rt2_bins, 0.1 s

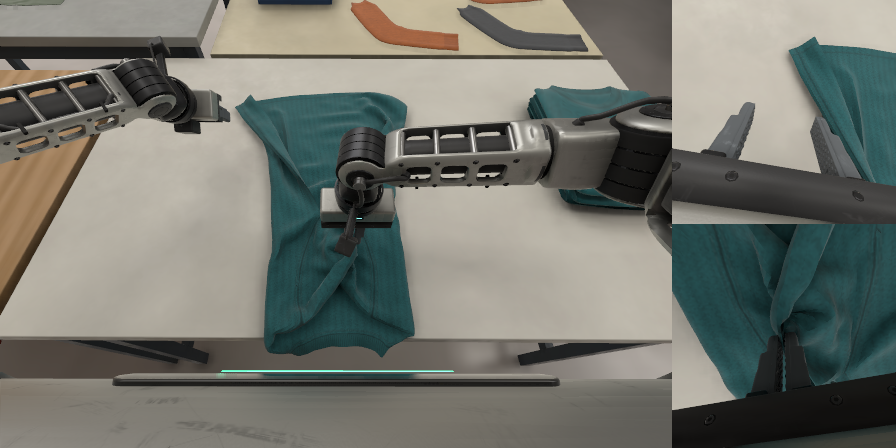R 364 -31 844, 0 1 -100, 0 100 1, 5. L 610 262 910, 65 -1 -76, -1 -100 0, 59. Base. Head 0 60. Camera 107 0 1338, 50 0 -87, 0 -100 0

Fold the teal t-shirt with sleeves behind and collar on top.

0 128 130 126 128 128 128 208 128 128 128 128 128 128 117 128 128 128 128 128
